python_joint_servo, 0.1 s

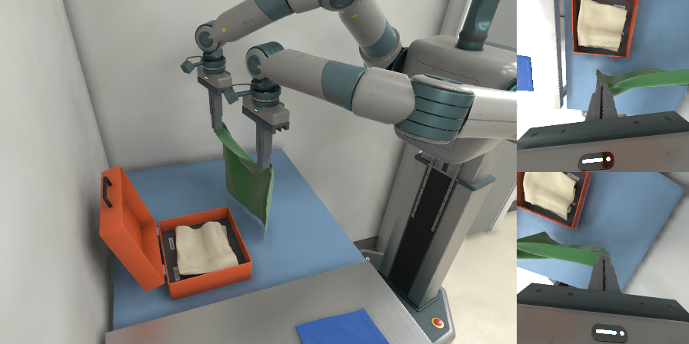R joints 130 -16 138 93 47 62 128, 634 -358 271, 0 0 -100, 5 -100 0, 3. L joints 104 0 -93 74 -76 91 -104, 621 -105 272, 0 0 -100, 5 -100 0, 2. Torso joints 755. Base. Camera 1011 513 749, -43 -70 -57, -86 51 2
right.servo_j([2.274, -0.278, 2.402, 1.616, 0.828, 1.076, 2.239])
right.gripper.move(0.003)
left.servo_j([1.810, 0.005, -1.625, 1.287, -1.330, 1.584, -1.815])
left.gripper.move(0.002)
torso.move(0.755)
base.move(0.000, 0.000, 0.000)

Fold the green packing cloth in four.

right.servo_j([2.298, -0.291, 2.415, 1.732, 0.855, 1.011, 2.169])
right.gripper.move(0.000)
left.servo_j([1.807, 0.027, -1.637, 1.406, -1.328, 1.549, -1.725])
left.gripper.move(0.000)
